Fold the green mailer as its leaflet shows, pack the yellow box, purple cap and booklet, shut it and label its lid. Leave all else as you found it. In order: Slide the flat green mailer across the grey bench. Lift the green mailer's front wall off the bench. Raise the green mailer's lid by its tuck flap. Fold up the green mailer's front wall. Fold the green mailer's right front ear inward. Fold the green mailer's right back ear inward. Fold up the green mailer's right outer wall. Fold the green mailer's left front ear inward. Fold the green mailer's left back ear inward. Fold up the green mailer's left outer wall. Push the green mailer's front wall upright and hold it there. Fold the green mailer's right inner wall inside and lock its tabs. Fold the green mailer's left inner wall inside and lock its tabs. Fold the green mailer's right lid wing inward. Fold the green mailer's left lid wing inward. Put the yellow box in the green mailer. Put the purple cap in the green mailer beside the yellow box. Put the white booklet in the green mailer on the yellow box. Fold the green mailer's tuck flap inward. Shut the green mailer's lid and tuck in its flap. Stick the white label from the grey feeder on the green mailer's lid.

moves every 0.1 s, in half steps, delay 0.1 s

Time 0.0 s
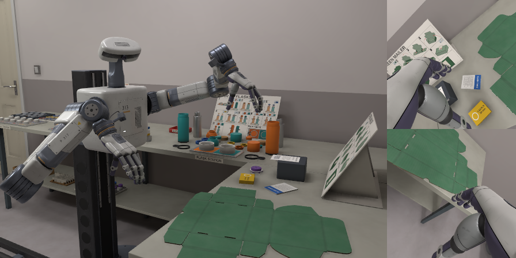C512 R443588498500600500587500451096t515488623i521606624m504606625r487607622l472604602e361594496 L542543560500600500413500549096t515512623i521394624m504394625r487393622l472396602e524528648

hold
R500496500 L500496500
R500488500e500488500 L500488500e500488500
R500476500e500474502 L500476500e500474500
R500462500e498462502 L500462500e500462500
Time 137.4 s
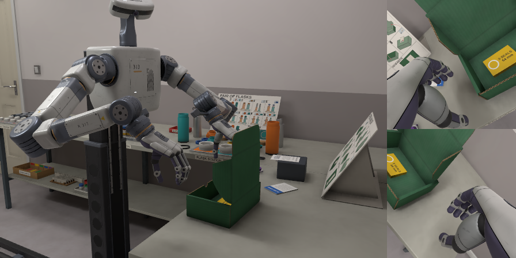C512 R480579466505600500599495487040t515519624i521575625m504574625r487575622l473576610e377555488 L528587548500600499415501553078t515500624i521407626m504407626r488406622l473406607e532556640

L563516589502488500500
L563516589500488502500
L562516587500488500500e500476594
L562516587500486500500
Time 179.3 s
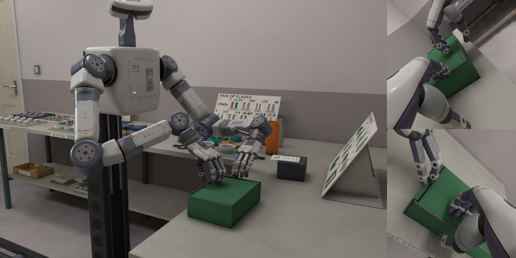C512 R511599523508600496588491453041t515519624i521575625m504575625r487576621l472578610e411576505 L539602545484595475551530580093t515505625i520401626m504395625r487401622l472400605e514575638

Ri501499500m500504502 L495432505504486497500t500491500i501510500r500512500l501510503
R500514500m500505502 L495432513498476500500t500489500i500510500r500512500l500511502
Ri501501501 L496456521496468501500t500496500i500501500m500502500r500499500l500504501
R502512500 L497474525495464503500t500485499i500506500m500507501r500496500l500497499
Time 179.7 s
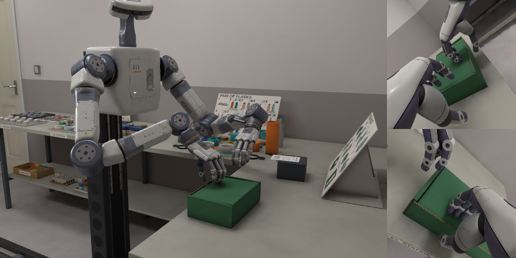C512 R511599523508600496588491453041t515519624i521574625m504575625r487576621l472578610e411576505 L538590547488596474541529587073t515492625i521416626m504394625r487415622l473414610e514575641

R502510500 L499480525493462504500t500496500m500509501r500505500l500504500
R504502497 L501484526490462502500t500497500i500503500m500512500r500505500l500506500
R505490495i500501500 L502484528490462500500t500501500i500503499m500511499r500505500l500506500
R502464481501494504500i500502500 L505488534489462498500m500511500r500504500l500502500
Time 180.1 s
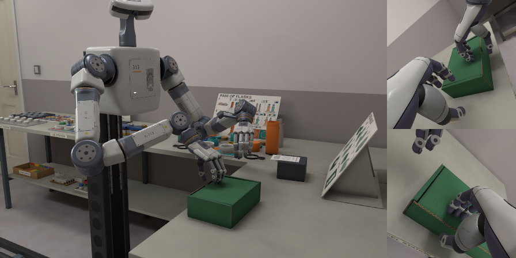C512 R511599523507600496588492453042t515519624i522574626m504577626r487576621l472578610e412576505 L538586553495594466516535593059t515486624i521419626m504405626r487417622l473417609e507581651

R496438462500486502500m500499500 L505494538487464496500i500502500m500512500l500501500
R493446453500476502500m500497499 L508500541484464493500t500492499i500505500m500502500r500503500e433526542
R495470454500468502500m500496499 L513504544484466491500t501476495i500513498m500504499e424524540
R499490455500464502500 L518508547484466489500t500499500i500501500m500501500
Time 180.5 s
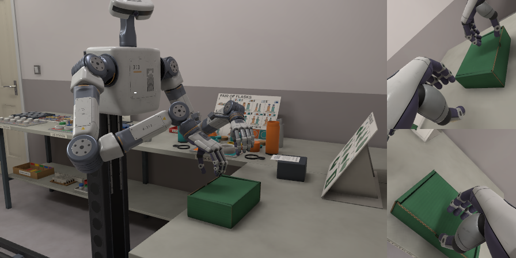C512 R511589515506600497593494465043t515519624i521576626m504577626r487576621l472578609e412571498 L540584560509590457492544590048t515482624i521423625m504415625r487420622l472418609e495586661

R502498457498462502500 L520512547484468489500t500508501i500495500m500506500
R502500457498462502500 L520514549484466489500i500491501
R500500459500462502500 L522512547483466487500m500503500
R502500457500462502500 L521512545483466487500t500502500
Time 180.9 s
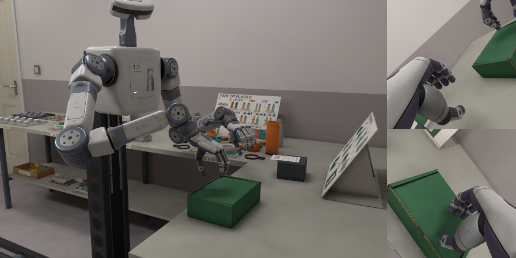C512 R511588506504600498600496492042t515519624i521576626m504575626r487576621l472578609e407563490 L545586570527583451475556579049t515485624i521421625m504420625r487420622l472418609e479590669

R502502457500462502500 L523512542485468487500
R504502458500462502500 L525512544485466489500e432502507
R504502458498462502500 L525512542484466489500e444498513
R506500458498462502500 L524512540483466487500e449496508
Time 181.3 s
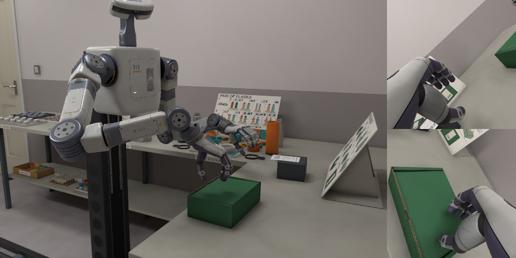C512 R512588497503600499598497520042t515519624i521576626m504575626r487576621l472578609e406556485 L551588580546573450463567564050t515485624i521421625m504421625r487420622l472418609e463591671

R504500458499462504500 L526510540483468487500e447500488
R504500460500462502500 L528510539483468487500e445502468
R506500460500462502500 L530510537483466487500e447504458
R508500458498462502500 L530510537483466487500e453502450
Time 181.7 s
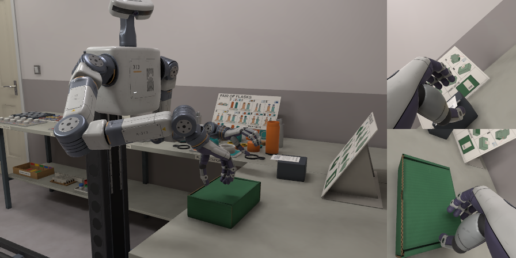C512 R512588489502600500589499546042t515519624i521576626m504575626r487576621l472578609e410552483 L557589588564562455456578545050t515485624i521421625m504421625r487420622l472418609e452590670

R508500460498462502500 L532510536484466489500e463502446
R507500464498464502500 L537518533484468489500
R508500468498468502500 L542526526484470489500e499506455
R505500476498476502500 L540536516490478492500e518506476
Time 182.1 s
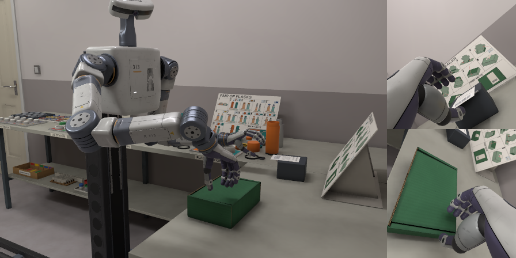C512 R514588481500600499574500568042t515519624i521576626m504575626r487576621l472578610e419549483 L565592596578551465455586525050t515485624i521421625m504421625r487420622l472418609e445591660

R503500485500486502500 L534540505495488497500e532506498
R501500494500494500500 L522532498
L511522496
L505510495
